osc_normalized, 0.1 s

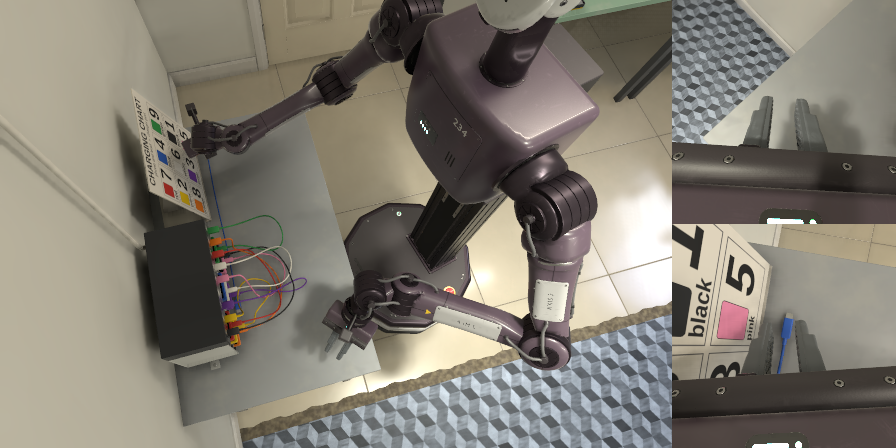R 520 -481 51, 2 -50 -86, -100 -4 0, 21. L 469 218 119, 52 28 -81, 48 -88 0, 21. Base. Camera 566 312 1255, -21 -30 -93, -88 48 4

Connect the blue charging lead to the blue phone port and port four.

[-0.004, 0.004, -0.009, -0.035, 0.004, 0.000, 0.61, 0.000, 0.000, 0.000, 0.000, 0.000, 0.000, 0.61, 0.000, 0.000, 0.000]
